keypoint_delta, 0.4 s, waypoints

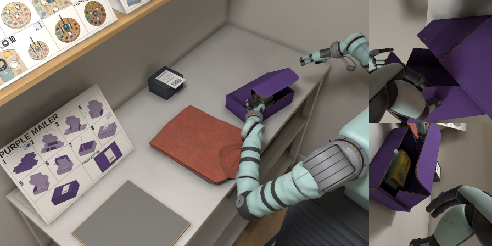R 516 941 1243, -14 81 58, -99 -7 -14, 47, tips 12 10 104, 18 69 105, 4 69 105. L 254 1021 1103, -44 11 89, -89 0 -45, 0, tips 14 -38 101, 17 -47 104, 3 -47 104. Base. Camera 1140, 0 72 69, 100 0 0

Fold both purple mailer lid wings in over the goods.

R456487507537523450522521487t500496500i500504500m500504500 L500500500500502500500502500t500478487i499526483m500506498 B500500500
